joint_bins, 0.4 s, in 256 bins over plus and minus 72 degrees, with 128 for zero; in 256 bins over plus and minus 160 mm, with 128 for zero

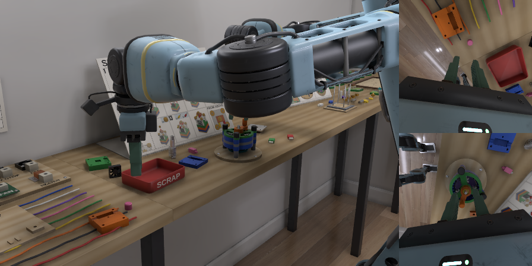R joints 93 16 -81 96 -104 95 153, 453 -17 117, 0 2 -100, 97 26 1, 31. L joints 92 55 -77 84 -100 88 -121, 533 384 99, 0 0 -100, 49 -87 0, 27. Torso joints 465. Base. Camera 79 1071 429, 39 -87 -30, -91 -41 0

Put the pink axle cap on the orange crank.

128 128 128 128 128 128 128 71 125 121 127 115 126 123 121 62 128 128 128 128
